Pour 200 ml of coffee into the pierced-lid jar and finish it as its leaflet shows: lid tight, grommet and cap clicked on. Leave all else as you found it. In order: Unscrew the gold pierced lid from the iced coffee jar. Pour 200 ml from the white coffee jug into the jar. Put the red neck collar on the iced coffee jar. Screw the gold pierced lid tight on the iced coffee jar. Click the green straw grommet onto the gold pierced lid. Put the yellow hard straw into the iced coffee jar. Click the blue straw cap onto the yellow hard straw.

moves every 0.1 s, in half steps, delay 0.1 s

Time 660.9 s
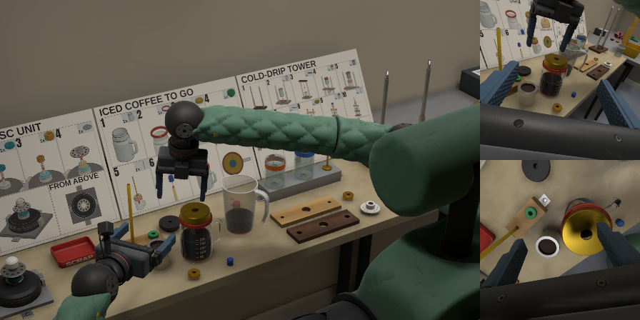C529 R465753652492599512600507506090e595714643 L452739598539507592592500461100e408761426

R486502503505462503500 L504496500
R487502501504462500500
R486504503506462502500
R486504503506462502500
R488506504506464502500
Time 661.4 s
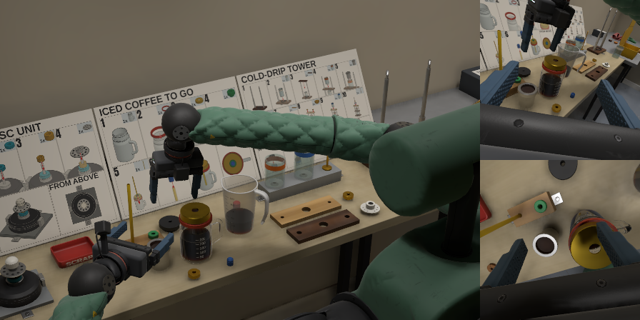C529 R461755653487598513591507541090e594713643 L452739598539507592592500461100e408762426

R488508504506462502500
R486510503506462502500
R488512504504462500500
R486514503506462502500
R486516503505464503500
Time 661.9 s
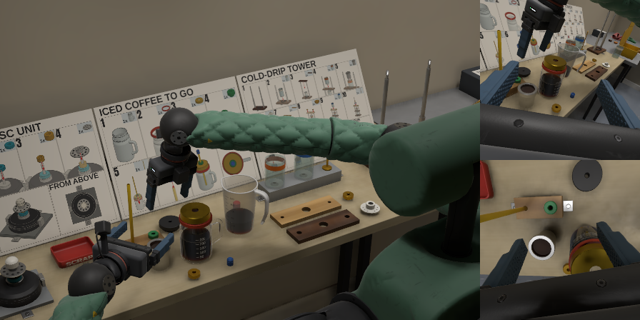C529 R457757654482598512574505567090e593714642 L452739598539507592592500461100e408762426

R486516503505462503500
R489518502504462500500
R487520501506462502500
R487520501506464502500
R490516501504472500500
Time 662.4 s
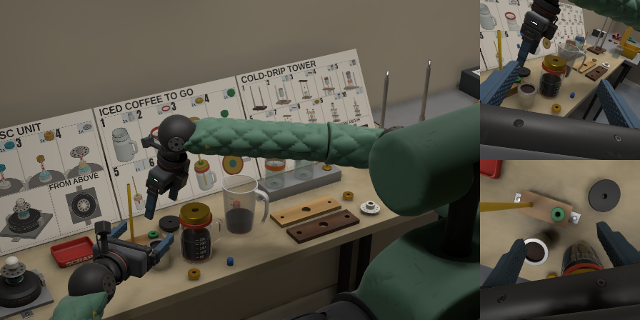C529 R452764655477597510543501590090e592717642 L452739598539507592592500461100e408762426

R496510500502482501500
R498502499502492501500
hold
hold
hold
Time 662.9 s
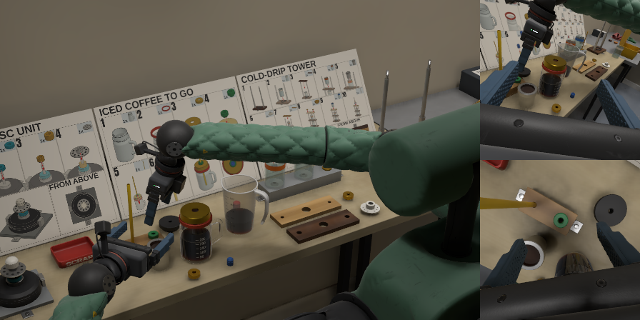C529 R451766655476597509533500594090e591717641 L452739598539507592592500461100e408762426

hold
hold
R506496502 L506498502
L507498500
hold
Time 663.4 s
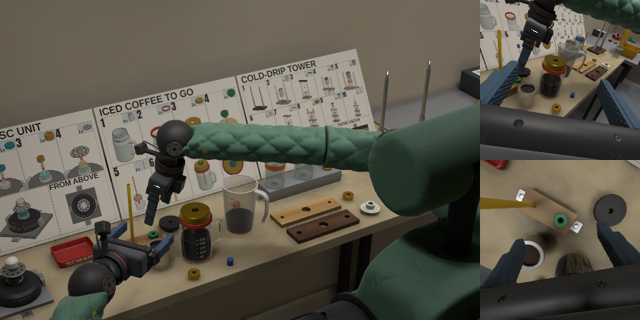C529 R451766656476597509533500594090e591717641 L453739598539507592592500461100e408762426

hold
hold
R497518501500500500460
R492542502499500502460
R487562501499500502460
